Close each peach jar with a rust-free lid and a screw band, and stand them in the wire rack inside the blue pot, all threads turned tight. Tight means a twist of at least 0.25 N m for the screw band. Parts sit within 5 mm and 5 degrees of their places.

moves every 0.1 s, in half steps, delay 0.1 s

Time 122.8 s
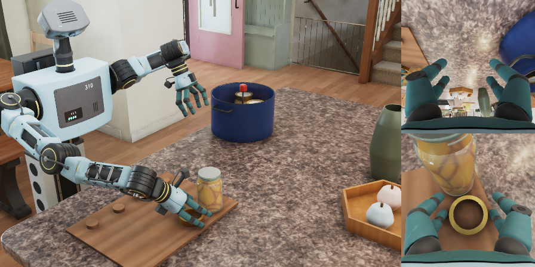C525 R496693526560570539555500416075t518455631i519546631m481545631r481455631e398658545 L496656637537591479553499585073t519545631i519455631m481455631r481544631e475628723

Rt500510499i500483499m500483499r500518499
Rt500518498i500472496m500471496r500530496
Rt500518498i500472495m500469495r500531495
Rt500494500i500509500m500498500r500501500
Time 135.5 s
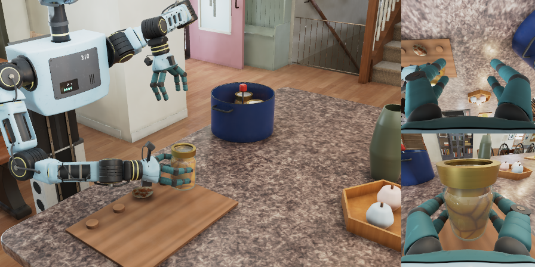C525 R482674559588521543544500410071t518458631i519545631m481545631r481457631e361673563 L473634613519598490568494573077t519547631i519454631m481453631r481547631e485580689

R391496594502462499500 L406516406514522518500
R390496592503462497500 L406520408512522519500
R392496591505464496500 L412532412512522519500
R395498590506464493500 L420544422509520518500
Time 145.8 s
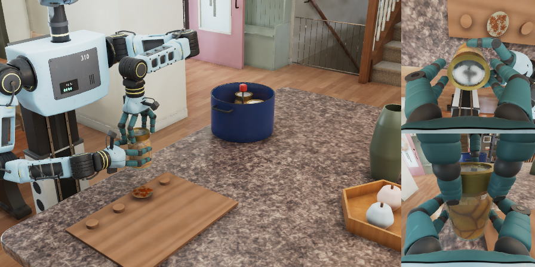C525 R449674587566516574575500433071t518458631i519545631m481545631r481457631e339676568 L450659589500600500443500418077t519546631i519453631m481453631r481546631e488602655

L497498503500502500500t500495500m500505500
Lt500495500i500505500m500505500r500495500
Lt500495500i500505500m500505500r500495500
L498498501499502498500t499500500i500505500m500505500r500495500
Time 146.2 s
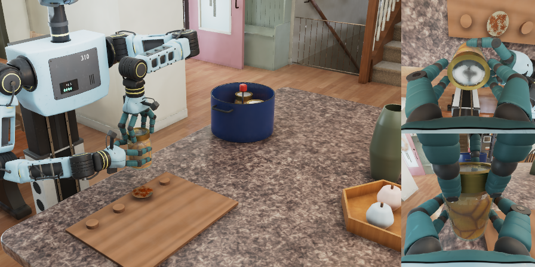C525 R449674587566516574575500433071t518458631i519545631m481545631r481457631e339676568 L450659589500600500443500418067t519541631i519458631m481458631r481542631e488602655

Lt500501500i500505500m500505500r500500499
L499500503500502500500t500495500i500507500m500508500r500493500
L499502503500524500500t500484498i500521497m500521497r500478497
L497502503500562500500t500474495i500533491m500533491r500464491
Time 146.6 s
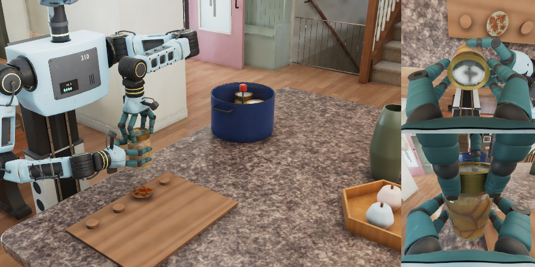C525 R449674587566516574575500433071t518458631i519545631m481545631r481457631e339675568 L450659589500600500442500419062t519540631i519462631m481462631r481540631e488602655

L499504503500596500500t500473494i500537489m500537489r500461489
L499504503500616500500t500475494r500463489
L499504503500622500500
L499502503500624500500
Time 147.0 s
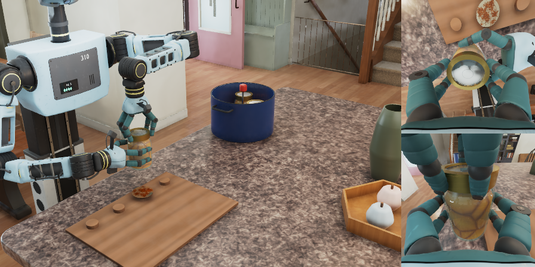C525 R449674587566516574575500433071t518458631i519545631m481545631r481457631e339676568 L450659589500600500413500450059t519537631i519462631m481463631r481537631e488603655

L497502503500624500500t499476495
L497502503500626500500
L497502503500626500500
L499502503500626500500
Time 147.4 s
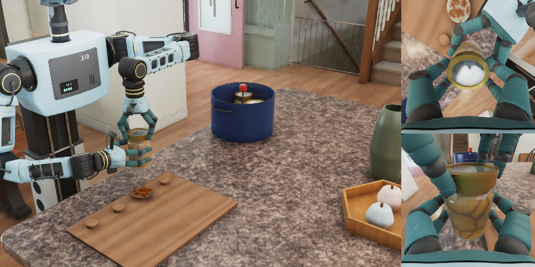C525 R449674588566516574575501433071t518458631i519545631m481545631r481457631e339675568 L450659589501600500404501527059t519537630i519462631m481463631r481537631e488605655

L499502503501626502500
L497502503503626501500
L497502503503614501500
L497500503503594501500
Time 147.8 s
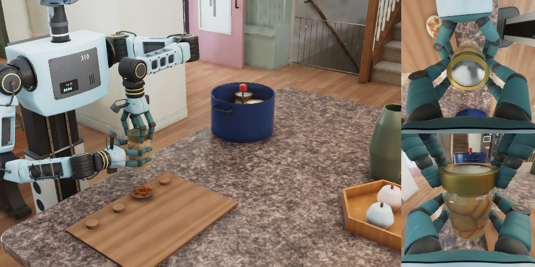C525 R449674588566516574575501433071t518458631i519545631m481545631r481457631e339676568 L450659589501600499438501578059t519537630i519462631m481463631r481537631e488606655

L497500503503570501500
Rt501525497i499460491m499461491r499538491 L497502503503550501500
L497502503502532499500
Ri499460492m499461492r499538492
